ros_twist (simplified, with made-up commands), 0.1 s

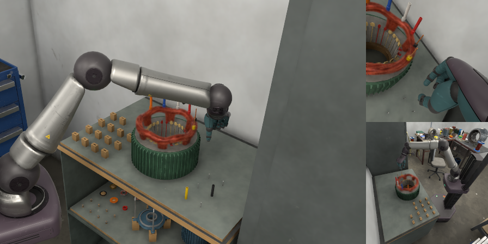R 661 -22 214, -1 2 -100, 64 77 1, 9, tips 15 30 124, 15 64 125, 7 43 74, -10 41 66, -21 39 60. Base. Camera 18 -918 951, 43 72 -54, 88 -47 7

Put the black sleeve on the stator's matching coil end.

twist: {linear: {x: -0.024, y: -0.186, z: -0.200}, angular: {x: -0.03, y: 0.02, z: 0.00}}
gripper: {position: 0.009}
thumb: {thumb_x: 0.000, thumb_y: 0.000, thumb_z: 0.000}
index: {index_x: 0.000, index_y: 0.000, index_z: 0.000}
middle: {middle_x: 0.000, middle_y: 0.000, middle_z: 0.000}
ring: {ring_x: 0.000, ring_y: 0.000, ring_z: 0.000}
little: {little_x: 0.000, little_y: 0.000, little_z: 0.000}
cmd_vel: {linear: {x: 0.000, y: 0.000}, angular: {z: 0.00}}
